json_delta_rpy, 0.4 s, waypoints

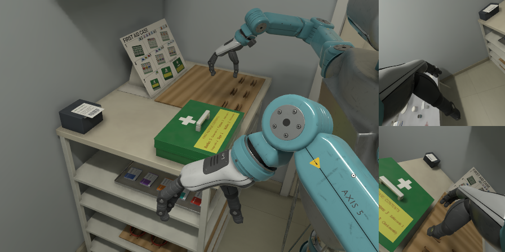R 403 -429 222, -7 3 -100, 97 -23 -7, 71, tips 15 4 125, 21 89 126, 4 90 125. L 441 321 293, 0 0 -100, -100 0 0, 96, tips 15 12 123, 21 -106 124, 4 -106 125. Base. Camera 444 652 680, 6 -83 -55, -99 -10 4

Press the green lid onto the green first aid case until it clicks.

{"done": true}
